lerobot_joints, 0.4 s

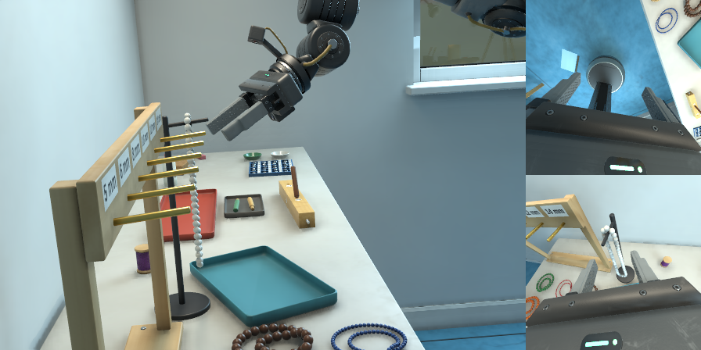R joints -52 133 30 110 -38 -45 163, 651 -480 285, 79 -35 -50, -40 -92 0, 60. L joints 149 -6 -129 96 -35 53 -161, 457 -6 413, 0 0 -100, 0 -100 0, 110. Torso joints 761. Camera 1319 215 443, -71 -66 -24, -67 74 -6
{"right_j1.pos": -52.4, "right_j2.pos": 132.6, "right_j3.pos": 30.0, "right_j4.pos": 109.8, "right_j5.pos": -38.2, "right_j6.pos": -44.8, "right_j7.pos": 162.5, "right_grip.pos": 55, "left_j1.pos": 148.9, "left_j2.pos": -6.1, "left_j3.pos": -128.9, "left_j4.pos": 96.4, "left_j5.pos": -35.3, "left_j6.pos": 53.3, "left_j7.pos": -161.3, "left_grip.pos": 100, "t1.pos": 760.6}

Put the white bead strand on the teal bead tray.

{"right_j1.pos": -54.2, "right_j2.pos": 133.0, "right_j3.pos": 30.1, "right_j4.pos": 107.0, "right_j5.pos": -35.7, "right_j6.pos": -43.9, "right_j7.pos": 160.4, "right_grip.pos": 55, "left_j1.pos": 148.8, "left_j2.pos": -6.1, "left_j3.pos": -129.0, "left_j4.pos": 96.3, "left_j5.pos": -35.3, "left_j6.pos": 53.4, "left_j7.pos": -161.4, "left_grip.pos": 100, "t1.pos": 760.5}
